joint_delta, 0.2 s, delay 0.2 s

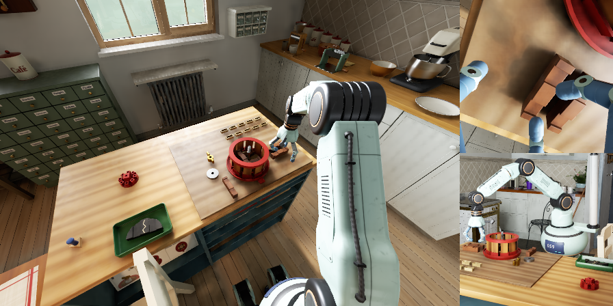R joints 26 40 78 5 54 -39, 514 -256 53, -1 0 -100, 98 18 -1, 72, tips 0 -69 147, 28 16 133, -27 16 133. Torso joints 237. Base. Camera 50 184 664, 64 -22 -73, -33 -94 0

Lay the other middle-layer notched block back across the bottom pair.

R499515505501479499501t500498500i500500500m499500500 B500500500
